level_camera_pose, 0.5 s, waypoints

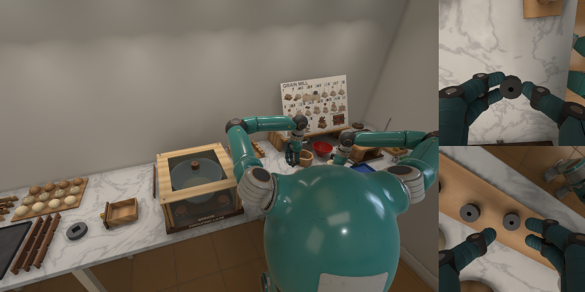R 592 775 830, 0 100 0, -63 0 -78, 34, tips 0 -28 145, 12 24 146, -12 24 146. L 353 686 846, 0 100 0, 15 0 -99, 19, tips 0 19 145, 12 -16 146, -12 -17 146. Base. Camera 1687, -2 56 83, 100 4 0
R648694458500600500437500422034t500500500i500500500m500500500 L588671462500600500515500401019t500500500i500500500m500500500 B500500500

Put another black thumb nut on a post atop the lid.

R648697458500600499438499422038t500498500i500504500m500504500 L588671462500600500515500401004t500489496i500509497m500510497
